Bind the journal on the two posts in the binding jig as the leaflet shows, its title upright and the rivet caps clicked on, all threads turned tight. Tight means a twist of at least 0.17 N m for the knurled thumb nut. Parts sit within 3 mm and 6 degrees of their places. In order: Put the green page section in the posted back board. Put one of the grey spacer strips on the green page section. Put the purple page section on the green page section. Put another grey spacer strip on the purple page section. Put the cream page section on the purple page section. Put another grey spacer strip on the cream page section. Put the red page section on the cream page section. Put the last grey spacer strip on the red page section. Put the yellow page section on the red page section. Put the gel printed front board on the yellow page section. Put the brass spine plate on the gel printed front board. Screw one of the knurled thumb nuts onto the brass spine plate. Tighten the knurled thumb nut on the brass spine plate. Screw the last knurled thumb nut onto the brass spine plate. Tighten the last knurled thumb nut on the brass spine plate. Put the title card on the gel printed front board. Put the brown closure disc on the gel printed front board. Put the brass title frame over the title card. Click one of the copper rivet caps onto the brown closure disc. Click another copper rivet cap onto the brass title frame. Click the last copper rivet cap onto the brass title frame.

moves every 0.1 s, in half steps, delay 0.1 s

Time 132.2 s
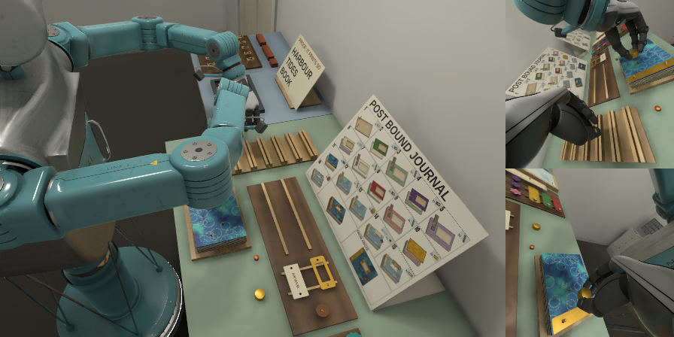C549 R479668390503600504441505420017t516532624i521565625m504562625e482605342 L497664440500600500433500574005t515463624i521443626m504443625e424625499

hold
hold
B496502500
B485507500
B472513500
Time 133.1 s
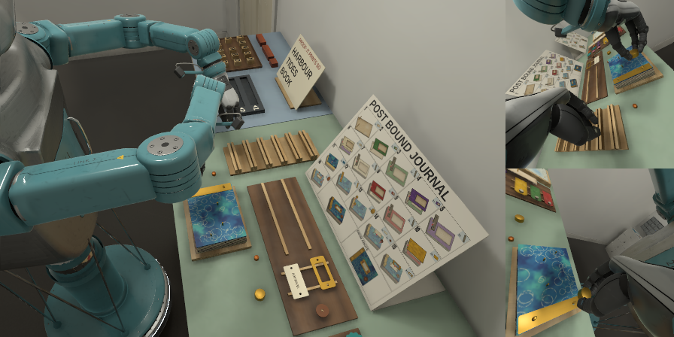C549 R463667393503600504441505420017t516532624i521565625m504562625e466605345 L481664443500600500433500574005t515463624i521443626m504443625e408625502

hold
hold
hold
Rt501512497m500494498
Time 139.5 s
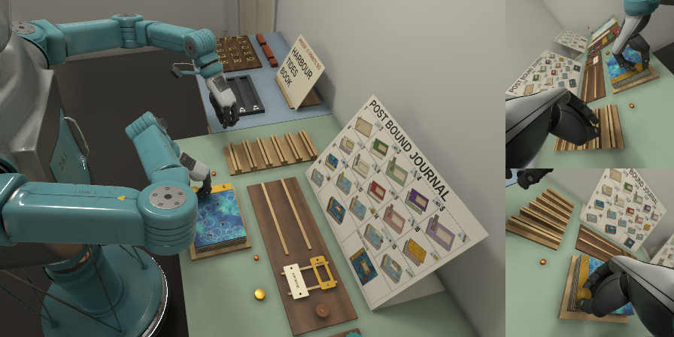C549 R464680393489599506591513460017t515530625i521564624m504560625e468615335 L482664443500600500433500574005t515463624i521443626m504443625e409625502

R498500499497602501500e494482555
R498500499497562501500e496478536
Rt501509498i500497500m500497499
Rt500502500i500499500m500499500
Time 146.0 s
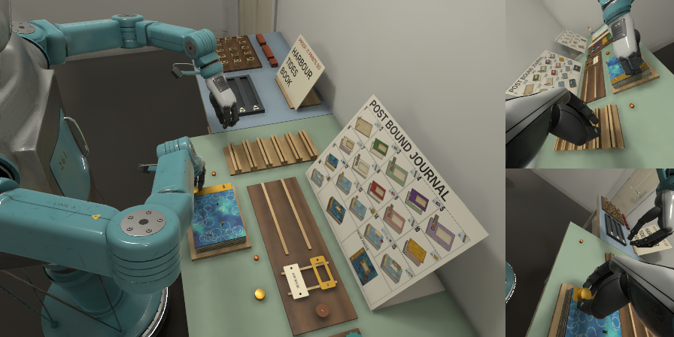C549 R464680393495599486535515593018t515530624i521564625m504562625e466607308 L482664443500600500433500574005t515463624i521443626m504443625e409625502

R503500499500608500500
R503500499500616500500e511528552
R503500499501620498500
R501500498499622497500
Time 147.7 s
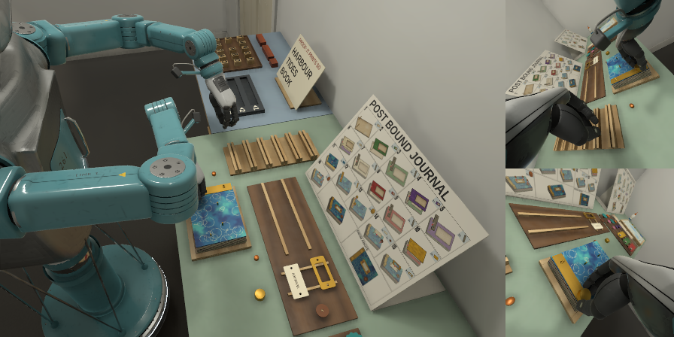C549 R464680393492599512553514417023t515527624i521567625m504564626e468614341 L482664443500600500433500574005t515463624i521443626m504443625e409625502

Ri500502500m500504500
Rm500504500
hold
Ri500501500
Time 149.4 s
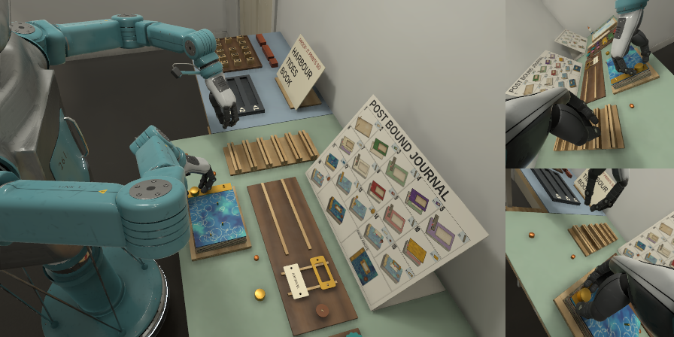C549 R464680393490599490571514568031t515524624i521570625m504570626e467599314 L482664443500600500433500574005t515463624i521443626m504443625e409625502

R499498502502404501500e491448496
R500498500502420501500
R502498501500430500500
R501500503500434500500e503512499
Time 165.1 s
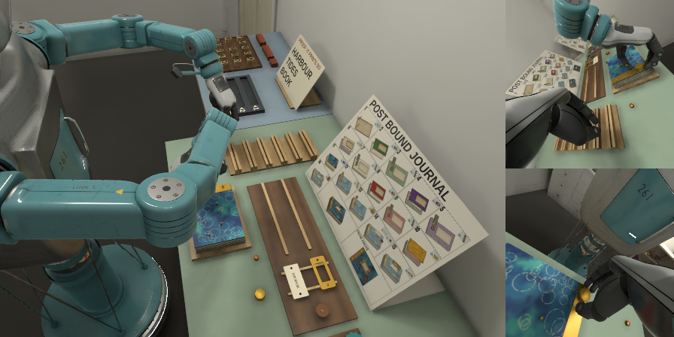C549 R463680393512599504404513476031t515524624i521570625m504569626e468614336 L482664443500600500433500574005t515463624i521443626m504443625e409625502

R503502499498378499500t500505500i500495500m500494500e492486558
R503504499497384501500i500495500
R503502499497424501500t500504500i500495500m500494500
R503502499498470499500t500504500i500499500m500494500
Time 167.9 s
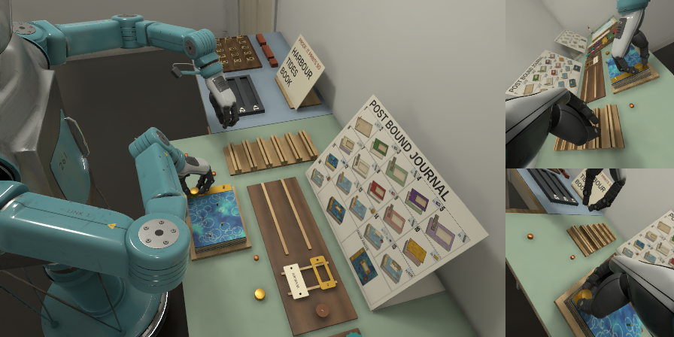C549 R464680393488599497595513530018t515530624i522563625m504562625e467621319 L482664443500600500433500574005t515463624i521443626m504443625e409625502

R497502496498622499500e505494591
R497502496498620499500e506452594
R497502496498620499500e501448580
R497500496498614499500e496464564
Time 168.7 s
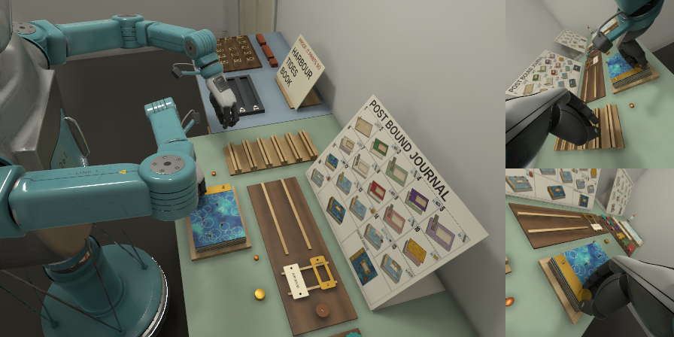C549 R464680393493599510553512416018t512530624i522563625m504562625e467614342 L482664443500600500433500574005t515463624i521443626m504443625e409625502

Rt501498500i500501500m500502500
R499500502t501498500i500501500m500503500
Rt500497500i500502500m500503500
Rt500496500i500504500m500505500
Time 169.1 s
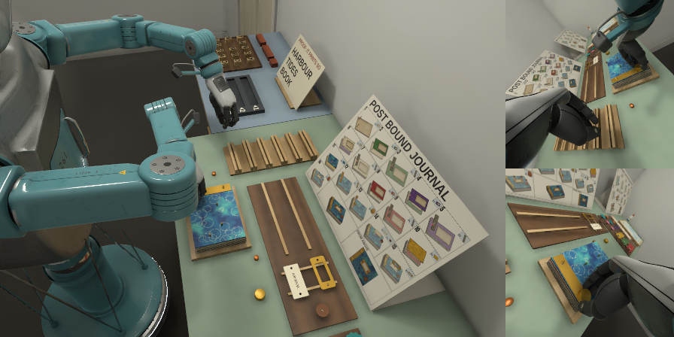C549 R464680393493599510553512416022t513528624i522565625m504565625e467614342 L482664443500600500433500574005t515463624i521443626m504443625e409625502

R500500500t501496500i499506500
Rt502498500m500503500
Ri499502500
hold
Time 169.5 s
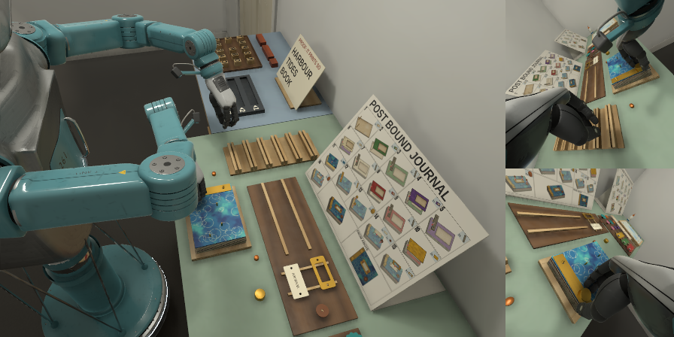C549 R464680393493599510553512416031t515524624i521570625m504569625e467614342 L482664443500600500433500574005t515463624i521443626m504443625e409625502

Rt501500500i500499500
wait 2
Lt504499500i500495501m500499500
Lt527488496i501474502m499484505
Lt544471484i504440492m499453505
Lt545456469i504429479m500422490
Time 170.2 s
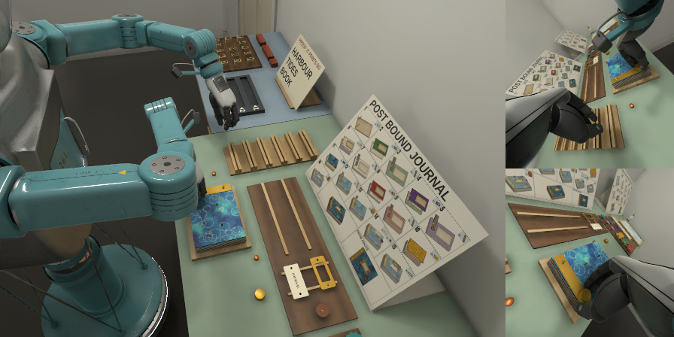C549 R464680393493599510553512416031t515524624i521570625m504569625e467614342 L482664443500600500433500574017t539454621i523418628m504427630e409625502

Lt523449458i504442473m501426477
Lt500457462i502470480m501452476
Lt491474476i501488490
Lt493491492i499500500m500495496
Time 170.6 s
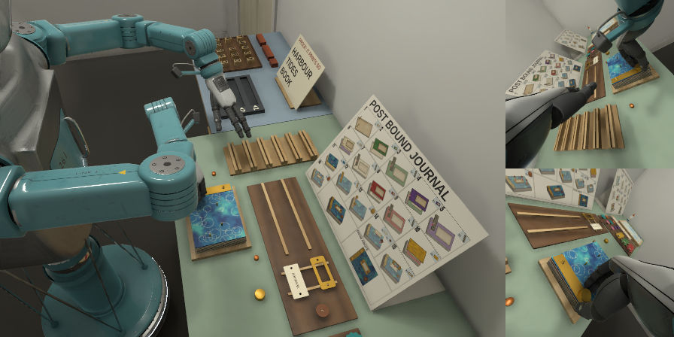C549 R464680393493599510553512416031t515524624i521570625m504569625e467614342 L482664443500600500433500574029t562400576i527361602m504353608e409625502

Lt498506505i493522517m499521513
Lt494522513i490555527m499569516
Lt483536513i493579521m501597484
Lt470545502i497570507m503579456
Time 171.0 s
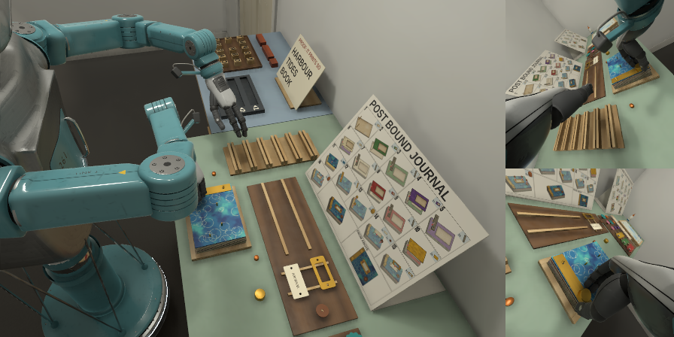C549 R464680393493599510553512416031t515524624i521570625m504569625e467614342 L482664443500600500433500574000t552417588i517408628m504417623e409625502

Lt470538495m502540455
Lt479524493m501509477
Lt491509496i501509497m500502493
Lt496503497i500503499m500500495
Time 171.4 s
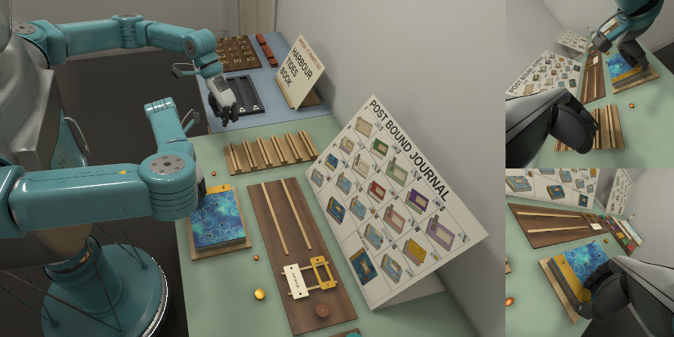C549 R464680393493599510553512416031t515524624i521570625m504569625e467614342 L482664443500600500433500574000t523453582i517451625m506456578e409625502

R500500500500476500500 Lt498503498i500501500
R503498499502436501500e506474474 Li499497501
R503498499503404504500 L503502470496510498500i500500501
R500498500501394503500 L508508419491528496500
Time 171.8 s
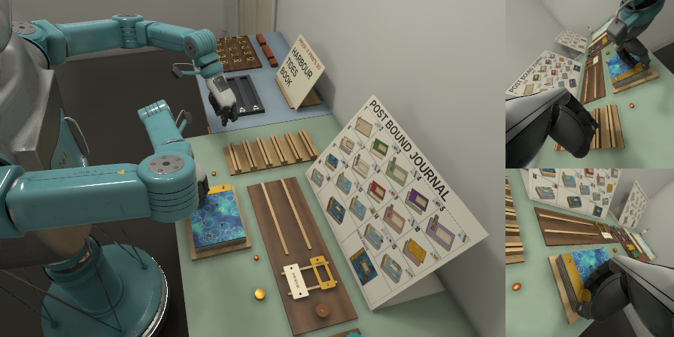C549 R464680393488599506587514452031t515524624i521570625m504569625e468610337 L483664438501600498437502577000t522456580i517451625m506456575e410626501

R500500500502392501500e504466446 L511512379487542496500
R502500501502392501500 L513514366487548494500
R501500503500392500500 L513512366487548494500
R499500502500392500500e494474433 L513512366486548493500
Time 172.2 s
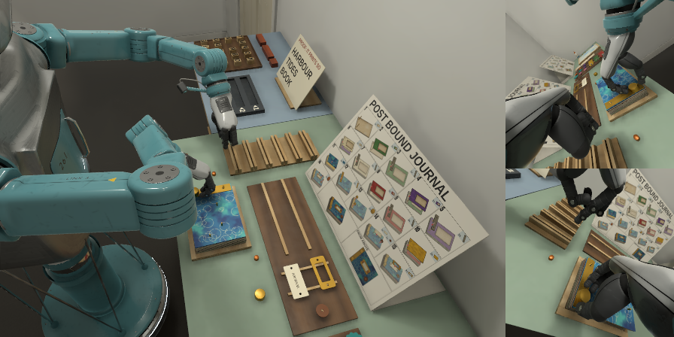C549 R464680393487599496595514528031t515524624i521570625m504569625e469604325 L486667410502599488467512594000t521456580i518453624m506456575e422631486

R499500502499394502500 L511518375486544493500
R499500502501394503500 L510528387487540494500
R499500502502394501500e489470459 L508540419491528496500
R500500500501398503500 L504554460495514497500
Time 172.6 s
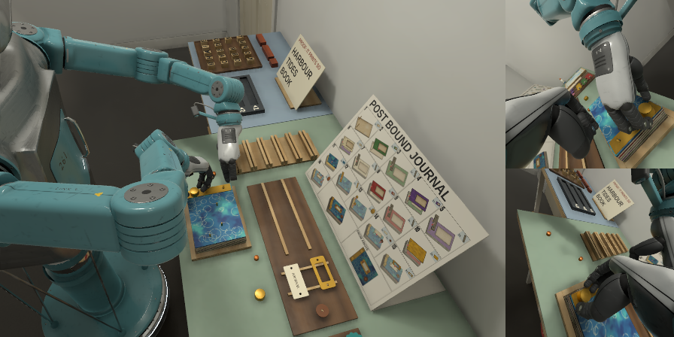C549 R463680393492599488556514581031t515524624i521570625m504569625e467598313 L488672390501598480490520598000t521456580i518453624m506456575e430635465

R499500502499406502500e492442507 L500554491
R501498503502420501500 L500538500
R504498502502432501500m500501500e500494504 L502522501
R502500501502434501500e506546483 L500516500
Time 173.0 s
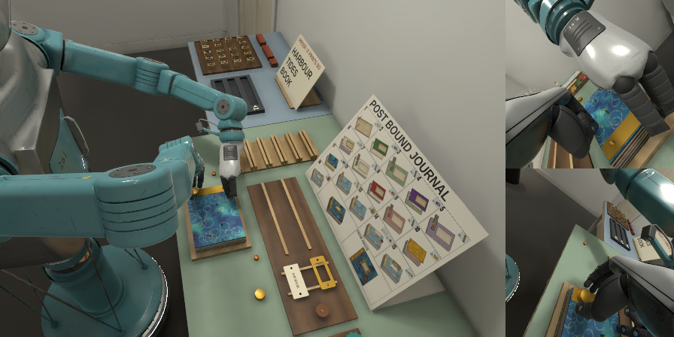C549 R464680393500599486500514599031t515524624i521570625m504569625e466590315 L488681389502598479492521597000t521456580i518453624m506456575e429639462

R500502500500426500500e509586477 L500514500
R498500499500418500500e507590490 L500510500
R497502496508420506500 L499510502
R502504496522430515500
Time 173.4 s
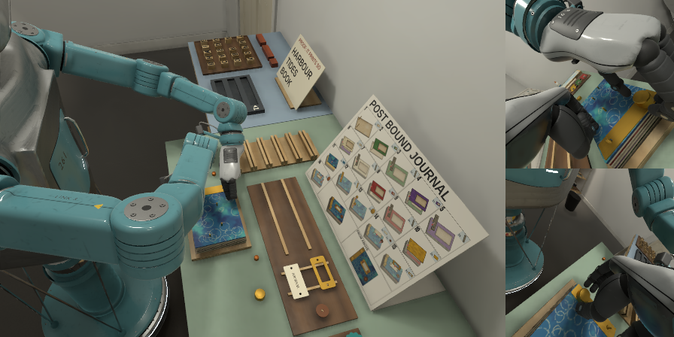C549 R463680393504600492443509581031t515524624i521570625m504570625e467607312 L488682389502598479492522597000t521456580i518453624m506456575e429640462

R504506495525450517500t500504500i500496500m500495500 Li499498501
L500510500
Rt500504500i500495500 Li499497501
R502500501500502500500t500504500i500495500m500495500
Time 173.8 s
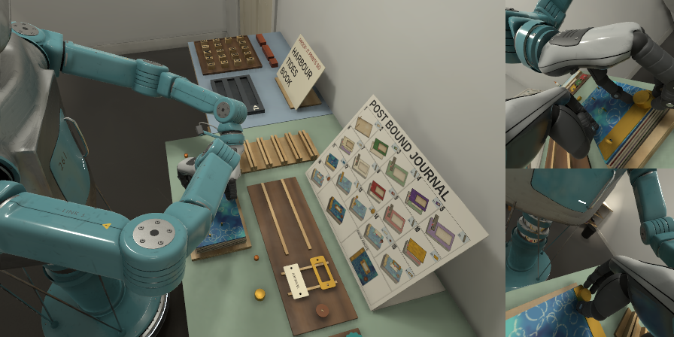C549 R464681393499600501430498572023t515527624i521566625m504565625e467615311 L488682389502598479492522597000t521456580i517454624m506456575e429640462

Ri500495500m500495500 L501512503
R502502501500502500500t500498500i500495500m500495500 Li499497501
R500502500500514500500t500498500i500501500m500495500 Li499496501
R500500500500534500500t500505499i500497499m500499500
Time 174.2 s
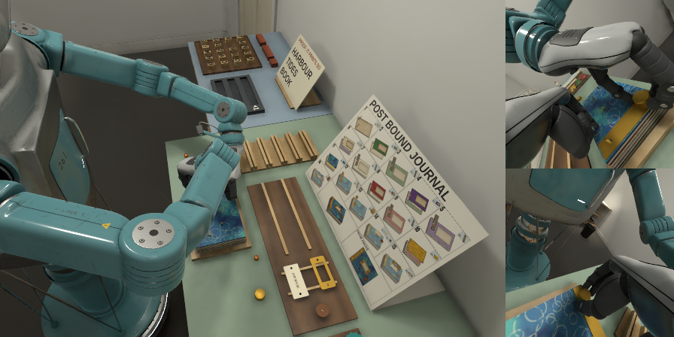C549 R463681393499600501434498575020t515526624i521563626m504560625e467615310 L488682389502598478492522597000t521456580i517453624m506456575e429640462

R503500499500550500500t501514497i499492497m501498498
R503500499502558501500t502520494i499487496m501496497e491472467 Li499495501
R503500499500562500500t502514496i499490497
R503500499500562500500
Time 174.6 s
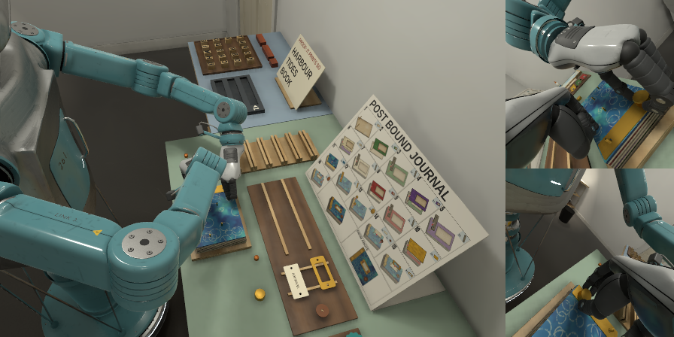C549 R464681393500600501474498596016t513531624i521562625m504560624e465609303 L488682389502598479492522597000t521456580i517454624m506456575e429640462

R500500500500560500500t504512497i499490497e495470482
R498500499500560500500t505512497e493502481 Li499494502
R498500499500562500500t506513497i499489497
R500500500502562501500t507516495i500488496
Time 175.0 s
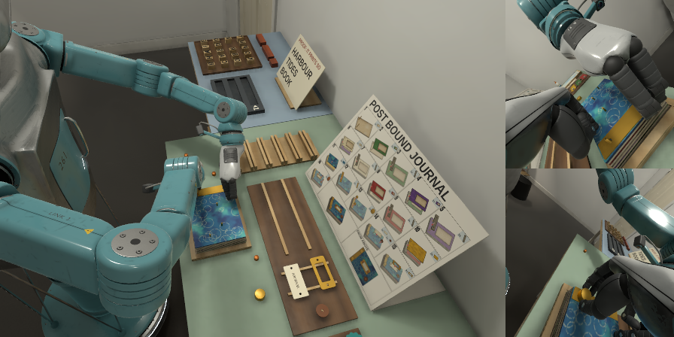C549 R464681393501600502511498599016t512530624i521562625m504560624e464608300 L488682389502598478492522597000t521456580i517453624m506456575e429640462

R500500500502562501500t508518494i500487495m500495498 Li499494502
R500498500500564500500t508519494i499487495m500494498
R500498500500564500500
R500498500500562500500
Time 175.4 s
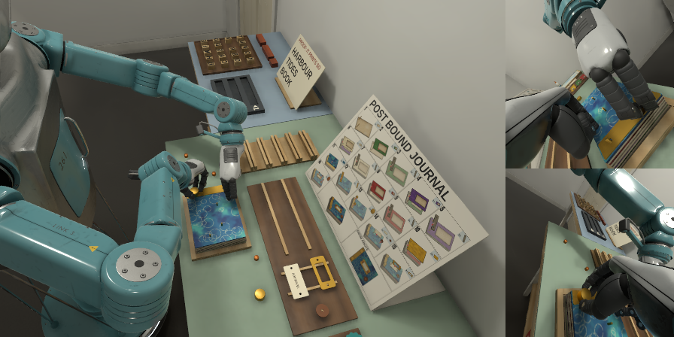C549 R464681393501600502553498585015t512531624i521562625m504560625e463618300 L488682389502598478492522597000t521456580i517453624m506456575e429640462

R500498500500562500500e508530539
R500498500498562499500
R500498500498564499500t511519494 Li498494502
R500500500500564500500e510528562
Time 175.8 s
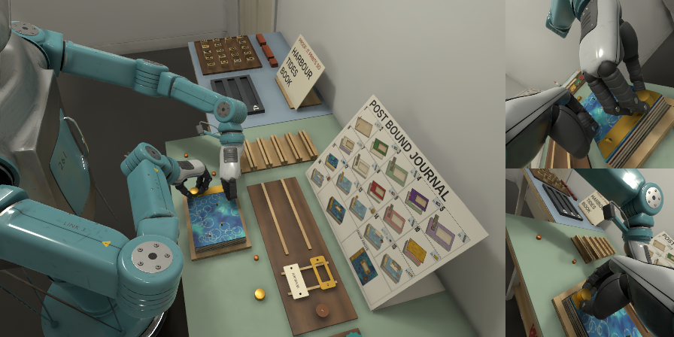C549 R464681393502600501584497554015t511531624i521562625m504560625e465624309 L488682389502598479492522597000t521456580i517452624m506456575e429640462

R500500500500562500500e510516567
R499500502498562499500 Li499495501
R499500502497564501500t511519494e502522570 Li499496501
R500500500497564501500e503512568 Li499495501
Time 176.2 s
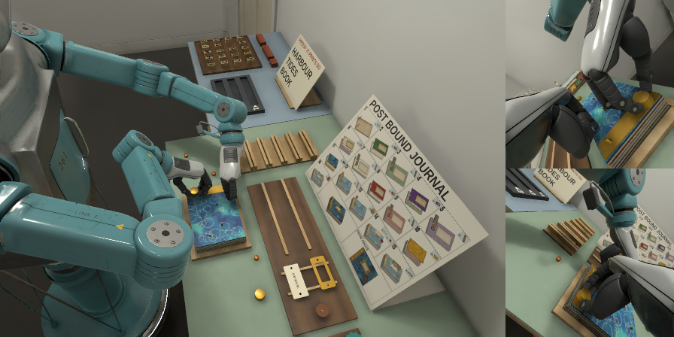C549 R464681393502600501599497513015t512531624i521562625m504560625e466628321 L488682389502598479492522597000t521456580i517452624m506456575e429640462

R500498500498550499500e503496555 Li498494502
R500498500498526499500 Li499495502
Rt512519494i499486495m500495498 Li498494502
Li499497501
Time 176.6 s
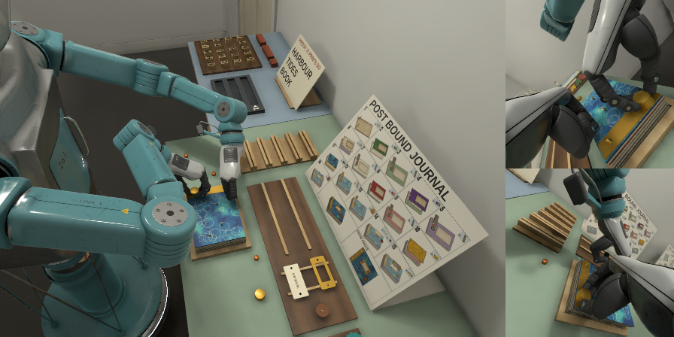C549 R464681393503600500600497491015t512531624i522562625m504560625e466628328 L488682389502598479492522597000t521456580i517452624m506456575e429640462

hold
Rt507510498i499493498m500498499 Li499496501
Rt499500500i499500500m500501500e504490506
Rt500499500i500501500m500502500
Rt500498500i500501500m500502500
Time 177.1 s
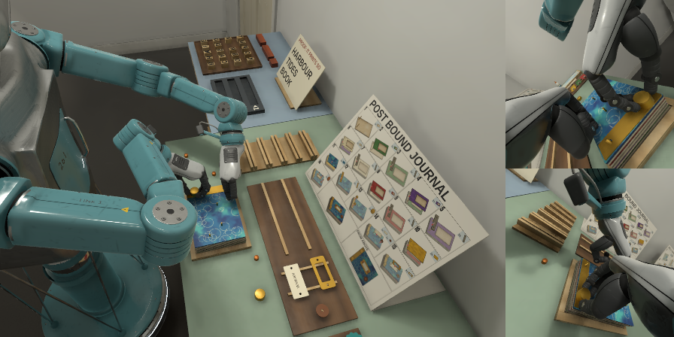C549 R464681393503600500600497491018t511530624i522564626m504561625e466627329 L488682389502598478492522597000t521456580i517452624m506456575e429640462

R500500500t501498500i500502500m500502500 Li499495502
Rt501497500i500502500m500503500
Rt502494500i499506499m501508500 Li499496501
Rt502496500 Li499497501
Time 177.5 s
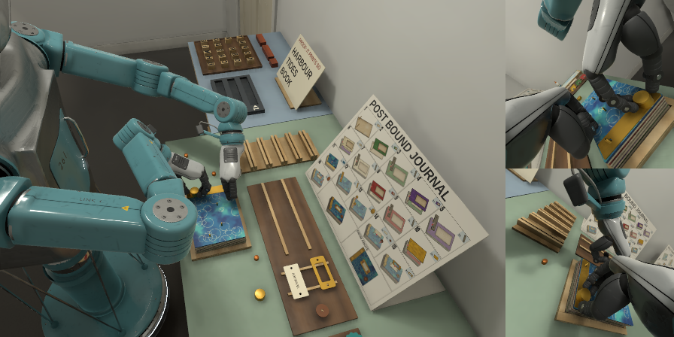C549 R464681393503600500599497490027t513525624i522568625m504567625e466627329 L488682389502598478492522597000t521456580i517452624m506456575e429640462

Rt502498500i499503499m500505500
Rt502500500i500501500
Li499497500
Li499496500
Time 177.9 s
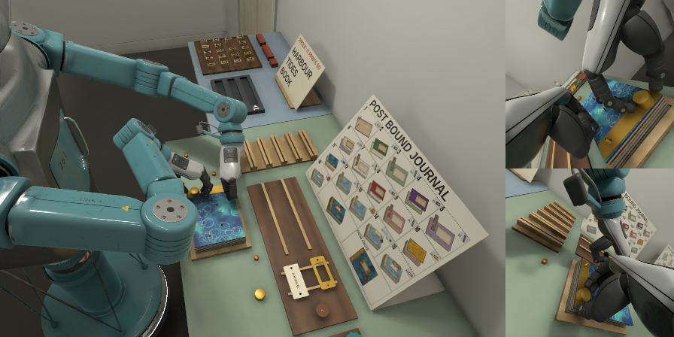C549 R464681393503600500599497490031t514524624i521570625m504570625e466627329 L488682389502598478492522597000t521456580i517452624m506456575e429640462

Li499497500
hold
Li500500501
R502500501499478511500 Li500501500
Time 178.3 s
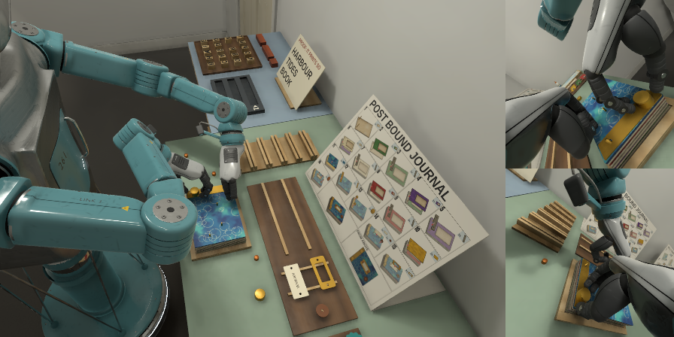C549 R464681393503600500599497490031t515524624i521570625m504570625e466627329 L488682389502598478492522597000t521456580i517452624m506456575e429640462

R506498501498438528500e506460432 Li500502500
R507494499496410531500 Li499500500
R504496502498398519500 Li499500500
R500498504499396506500 Li500502499
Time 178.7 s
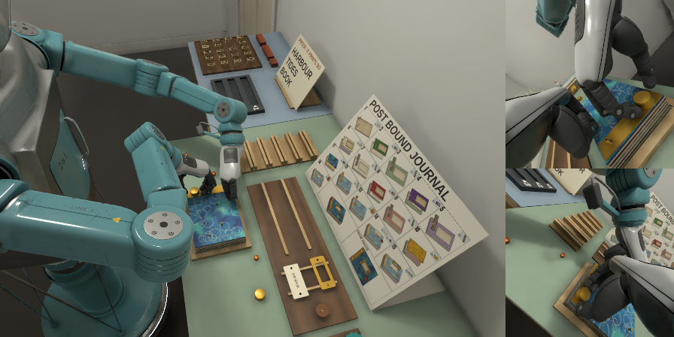C549 R464680393488599492584514552031t515524624i521570625m504570625e467619314 L488682389502598478492522597000t521456580i517453624m506456575e429640462

R499500502502396501500e491470445
R500500500502396501500 Li500503499
R500500500502398501500 Li500503499
R499500502502400501500e500466491 Li501504498
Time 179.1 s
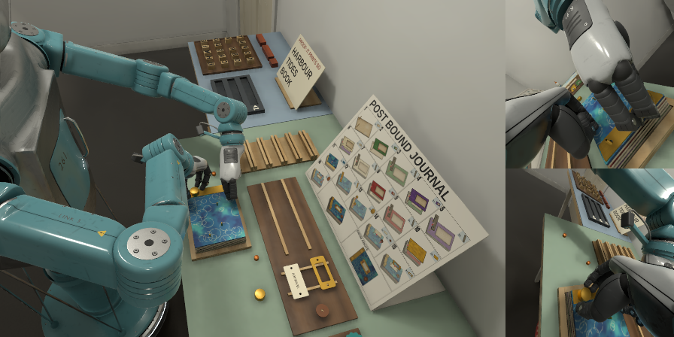C549 R463680393495599486535515593031t515524624i521570625m504570625e466613306 L488682388502598478492522597000t521456580i517454624m506456575e429640462

R501500503501404503500 Li501506497
R502498501500406500500
R500500500500404500500 Li501505498
R500502500505406503500 Li501505498
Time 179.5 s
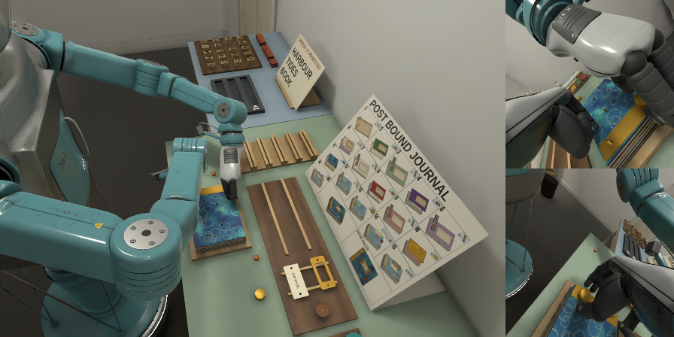C549 R464680393506599487460514590031t515524624i521570625m504570625e467611309 L488682388502598478492522597000t521456580i518455623m506456575e429640462

R500504500518420513500 Li501506497
R502506496526442519500t500503500i500497500m500497500 Li501507497
R502506496518470513500t500504500i500496500m500496500 Li501508497
Rm500496500 Li501507497
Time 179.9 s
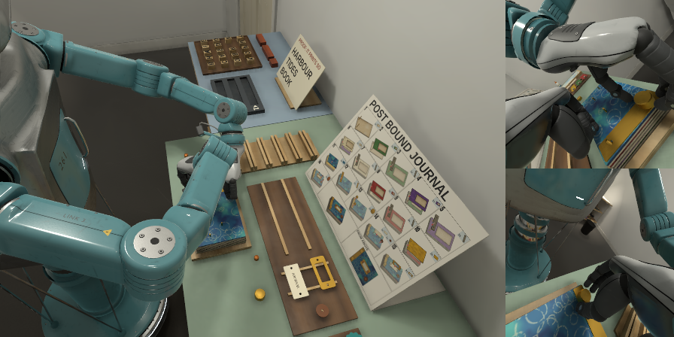C549 R464681393499600501431498572027t515526624i521568625m504568625e466620310 L488682388502598478492522597000t521456580i518458622m506456575e429640462

R502502501500500500500t500503500i500496500m500496500 Li502508496
R502500501t500503500i500496500m500496500 Li501507496
R500500500500502500500t500498500m500496500 Li501504498
R500500500500508500500i500496500m500496500
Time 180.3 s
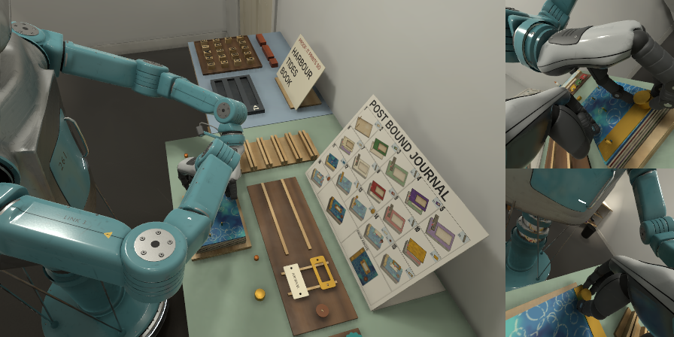C549 R464681393499600501431498572021t515528624i521564625m504563625e466620310 L488683388502598479492521597000t521456580i519463620m506456575e429640462

R500500500500522500500i500501500m500495500e497490483 L498508504i501504498
R503500499500536500500t500502500i500499500m501500500
R503500499502544501500t501513497i499494498m500497498 Li501504498
R501502498502548501500t502522494i499487496m500494497
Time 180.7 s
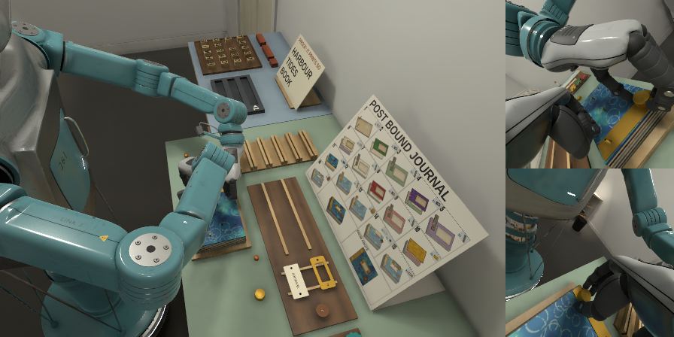C549 R464681393499600502449498586019t515528624i521563625m504563626e465618305 L488683389502598479492521597000t521456580i519464619m506456575e429640462

R501500498500548500500t503525492i499484494m500491496e493478472 Li501503499
R503500499500548500500t503521493
R504500502500548500500t504515495i499488496m501493497 Li500500499
R504498502500548500500t505518494i499487496m501492497 Li499497501
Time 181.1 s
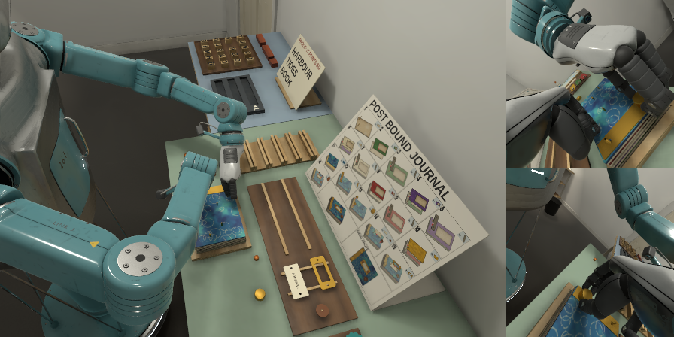C549 R463681393499600502481498598015t512531623i522561625m504562625e464614300 L488682389502598479492521597000t521458581i519462621m506456575e429640462

R504500500500548500500t507521493i498486496m501491497 Li499495501
R504500500501550498500t508523492i498486495
R504500500499550497500m500490496 Li499498501
R505500498498550499500i498486494 Li499497502
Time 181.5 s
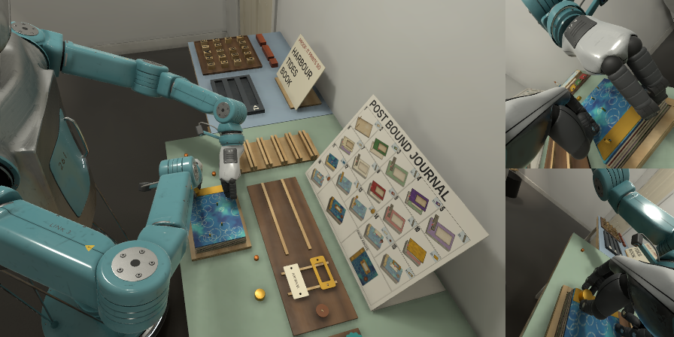C549 R463681393500600502520498598015t511531623i522560625m504562625e463615298 L488682389502598479492521597000t521456580i519461621m506456575e429640462

R505500498500550500500t510523492 Li499498502
R505500498500550500500 Li499497501
R505498498499550497500
R505498498499544497500
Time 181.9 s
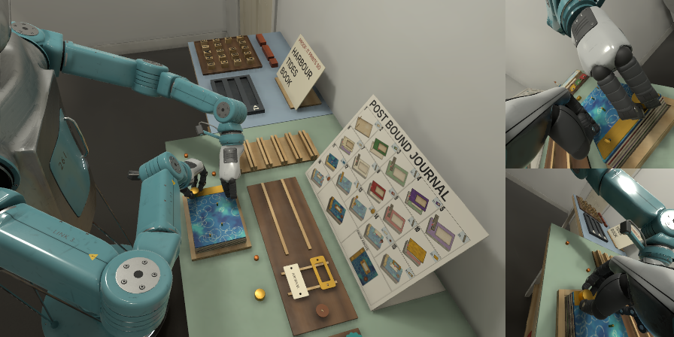C549 R463681393501600502548498588015t511531624i522561625m503562625e462621299 L488682389502598479492521597000t521457581i518459622m506456575e429640462

R505498498500528500500t511524491 Li499498500
Li499497501
Li499496501
Li499495501
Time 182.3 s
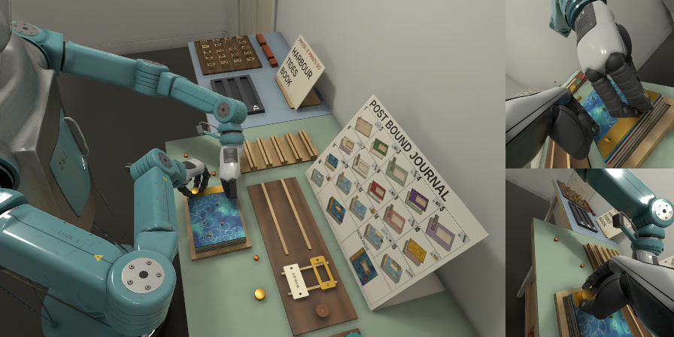C549 R464681393501600502558498581015t512531624i522561625m503561625e462623300 L488682389502598479492521597000t521458581i518459622m506456575e429640462

Li498494501
Li498494502
Rt512524491i498484494m501493497 Li498493502
R501498498 Li498492502
hold
Li498492502
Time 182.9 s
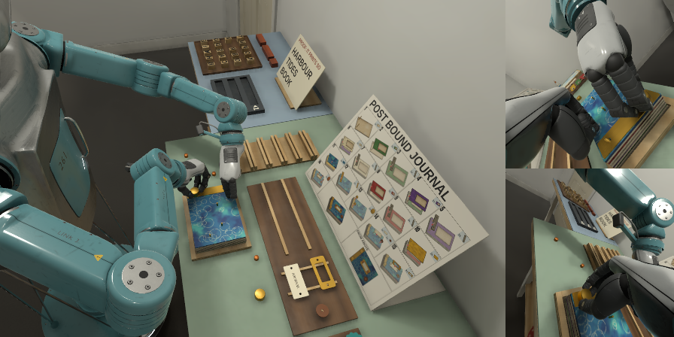C549 R464681393501600502558498581015t513531624i521562625m504561625e462623300 L488682389502598479492521597000t521457581i518457623m506456575e429640462

R501498498 Li498491503
Li497490503
R501498498500514500500e504498511
R501498498500534500500 Li497489503
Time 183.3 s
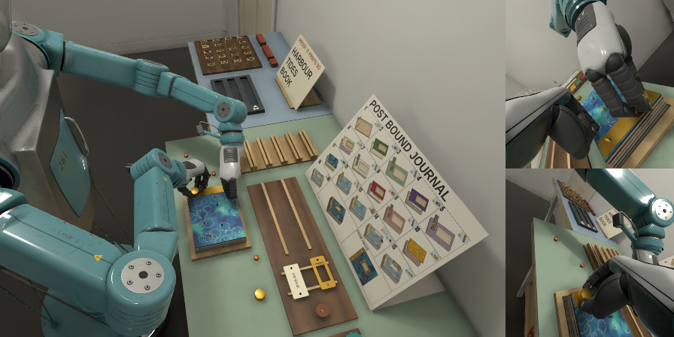C549 R464681393501600502561498580015t514531624i521562625m504560625e462623300 L488682389502598479492521597000t521457580i518455623m506456575e429640462

R500498500500546500500 Li497489503
R500498500500548500500 Li497489503
R500498500498548499500 Li497489503
R500498500498550499500 Li497488503
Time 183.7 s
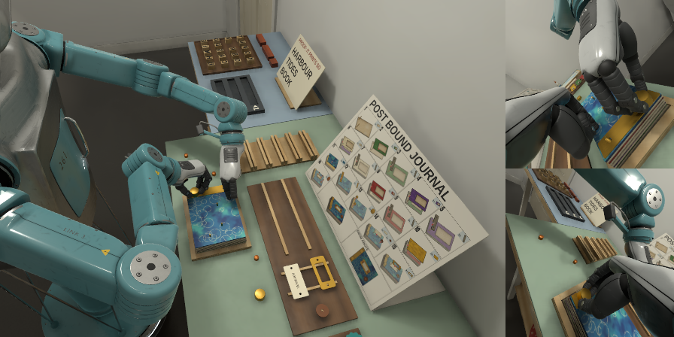C549 R464681393502600502581498559015t514531624i520562625m504560625e463628307 L488682389502598479492521597000t521456580i517453624m506456575e429640462

R500498500500536500500
R500498500500516500500
hold
Li498493501
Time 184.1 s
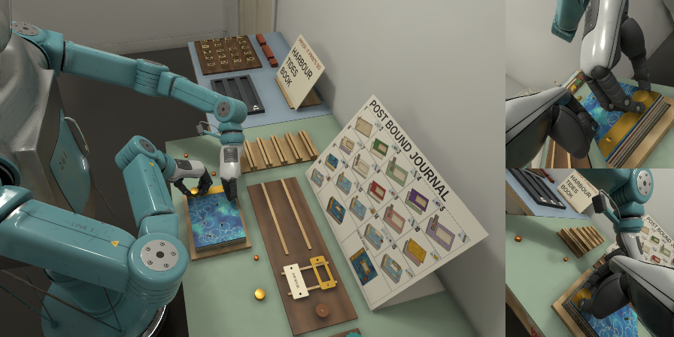C549 R464681393502600501591498542015t514531624i520562625m504560625e464631312 L488682389502598479492521597000t521456580i517450625m506456575e429640462

R500498500500502500500e503492504
R500498500500516500500 Li498494501
R500498500500534500500
R500498500500546500500
